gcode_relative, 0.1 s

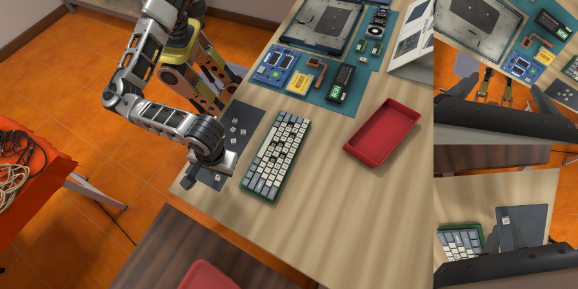R 257 -602 867, 0 0 -100, -99 14 0, 24. L 403 -14 1090, 0 0 -100, 0 -100 0, 110. Base. Camera 363 -791 1424, -20 43 -88, 97 23 -11

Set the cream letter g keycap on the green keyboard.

T1 G91 G1 X-0.4 Y-0.9 Z-8.0
